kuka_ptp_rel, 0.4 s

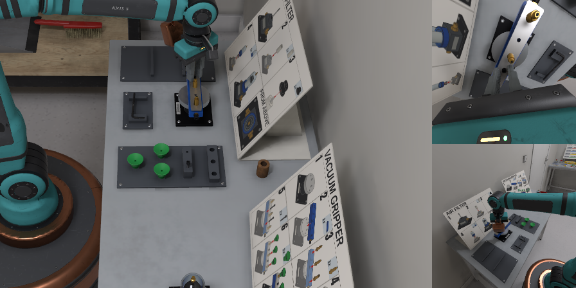R joints -5 -11 111 0 80 -119, 544 41 105, 0 0 -100, -83 -56 0, 17. Camera 343 -1339 1370, 13 66 -74, 99 -12 7

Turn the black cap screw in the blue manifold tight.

PTP_REL {A1 0.03, A2 0.01, A3 0.00, A4 -0.05, A5 -0.03, A6 -11.29}
